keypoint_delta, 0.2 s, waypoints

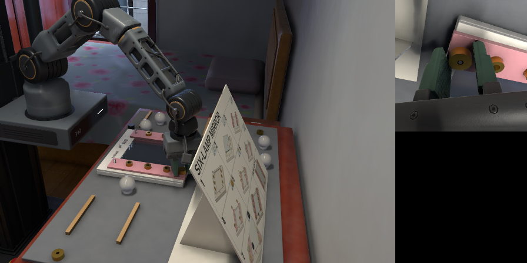R -14 545 800, -1 100 0, -95 0 -31, 29. Base. Camera 599, 3 47 88, 100 -6 0

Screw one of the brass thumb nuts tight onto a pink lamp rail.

R500500500481500505519500496 B500500500
